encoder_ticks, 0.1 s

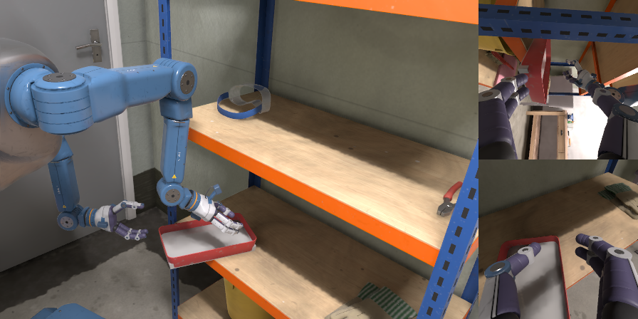R joints 92 3 102 39 63 98, 518 -379 665, 56 -59 -57, -73 -69 0, 54, tips 0 -36 145, 12 35 146, -12 35 147. L joints 53 -10 54 122 -87 -5, 435 -78 609, 42 -91 2, -2 2 100, 93, tips 0 55 146, 12 -55 147, -12 -55 147. Torso joints 680. Camera -402 -839 1404, 80 39 -45, 46 -89 4
3098,2082,3205,2496,2765,3165,54,0,-36,145,12,35,146,-12,35,147,2650,1937,2665,3442,1056,1987,93,0,55,146,12,-55,147,-12,-55,147,680

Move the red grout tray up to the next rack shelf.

3107,2081,3215,2496,2765,3165,54,0,-37,146,12,35,146,-12,35,147,2663,1935,2684,3444,1052,1983,93,0,55,145,12,-55,147,-12,-55,147,653
